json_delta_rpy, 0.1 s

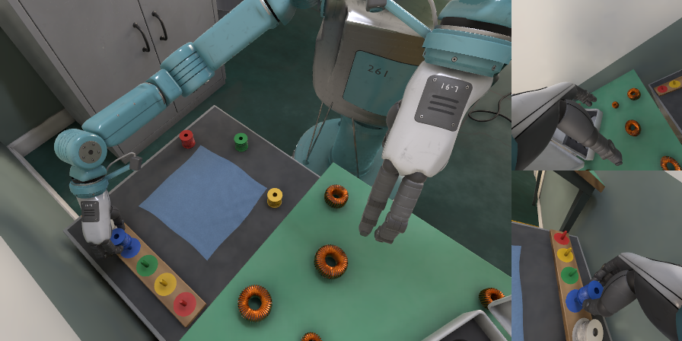R 677 -465 691, 0 0 -100, 94 34 0, 30, tips 15 22 124, 21 67 126, 4 66 125. L 567 -25 1040, 0 0 -100, -100 0 0, 96, tips 15 12 123, 21 -106 124, 4 -106 125. Base. Camera 775 -92 1358, -47 -20 -86, -35 93 -2

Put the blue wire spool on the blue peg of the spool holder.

{"right": {"position": {"x": 0.0, "y": 0.0, "z": -2.6}, "grip": 0.15}}
